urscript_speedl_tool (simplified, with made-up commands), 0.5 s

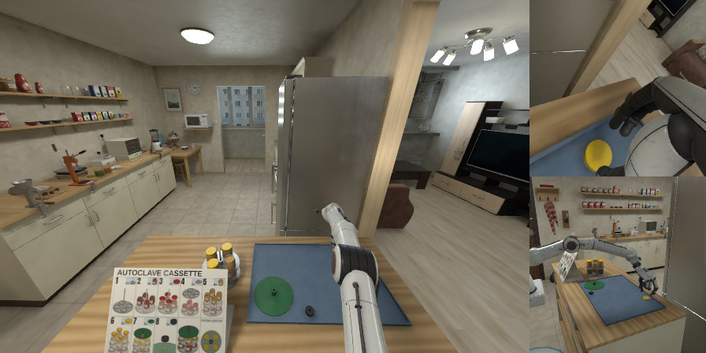R 439 748 822, -1 100 -1, 87 1 49, 59, tips 21 26 177, 34 106 178, 9 107 178, -14 57 93, -31 56 85. Base. Camera 819, 0 37 93, 100 0 0

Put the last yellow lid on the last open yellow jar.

speedl(in_tool([-0.001, -0.001, 0.003, 0.00, 0.00, 0.00]), a=5)
rq_move(144)
set_thumb([0.000, 0.000, 0.000])
set_index([0.000, 0.000, 0.000])
set_middle([0.000, 0.000, 0.000])
set_ring([0.000, 0.000, 0.000])
set_little([0.000, 0.000, 0.000])
set_base([0.000, 0.000, 0.000])
